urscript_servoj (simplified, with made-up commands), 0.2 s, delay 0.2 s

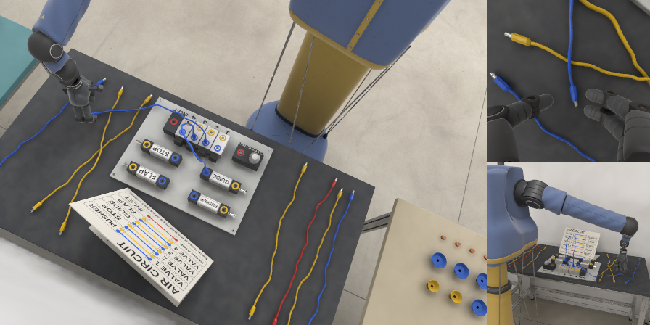R joints 54 63 -72 75 -71 -12 61, 713 -658 38, 0 -1 -100, 80 60 0, 53, tips 0 -38 165, 15 38 167, -15 38 167. Torso joints 921. Base. Camera 959 81 1251, -32 -10 -94, -56 82 10
servoj([0.9351, 1.0908, -1.2609, 1.3105, -1.2355, -0.2143, 1.0616])
rq_move(166)
set_thumb([0.000, -0.038, 0.165])
set_index([0.015, 0.038, 0.167])
set_middle([-0.015, 0.038, 0.167])
set_torso([0.921])
set_base([0.000, 0.000, 0.0000])

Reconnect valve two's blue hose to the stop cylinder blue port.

servoj([0.9401, 1.0851, -1.2597, 1.3073, -1.2442, -0.2153, 1.0648])
rq_move(182)
set_thumb([0.000, -0.036, 0.159])
set_index([0.015, 0.031, 0.160])
set_middle([-0.015, 0.031, 0.160])
set_base([0.000, 0.000, 0.0005])
